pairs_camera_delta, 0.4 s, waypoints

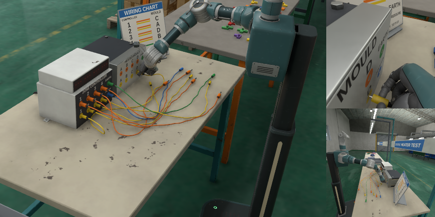R -119 -175 2268, -53 63 56, 42 -37 83, 0, tips 16 35 105, 18 57 109, 7 45 63, -10 43 56, -22 42 50. Base. Camera 1948, 7 -85 -53

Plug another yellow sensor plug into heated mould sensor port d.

position x=-13 y=-2 z=-1 rotation rx=+0.0 ry=-0.2 rz=+0.0 grip=-1 thumb thumb_x=+5 thumb_y=+23 thumb_z=-15 index index_x=+6 index_y=-24 index_z=-19 middle middle_x=+0 middle_y=+0 middle_z=+0 ring ring_x=+0 ring_y=+0 ring_z=+0 little little_x=+0 little_y=+0 little_z=+0 | base forward=+0 left=+0 turn_left=+0.0
